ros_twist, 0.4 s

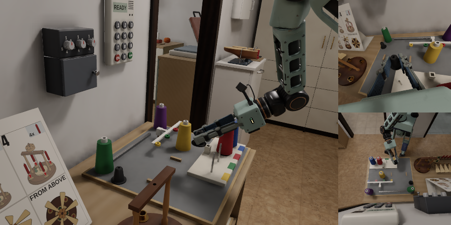R 499 128 148, 60 59 -54, 70 -71 1, 28. Base. Camera 4 717 499, 69 -63 -35, -65 -76 8

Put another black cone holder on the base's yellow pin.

twist: {linear: {x: -0.081, y: -0.070, z: -0.023}, angular: {x: -0.01, y: -0.01, z: 0.11}}
gripper: {position: 0.017}
cmd_vel: {linear: {x: 0.000, y: 0.000}, angular: {z: 0.000}}
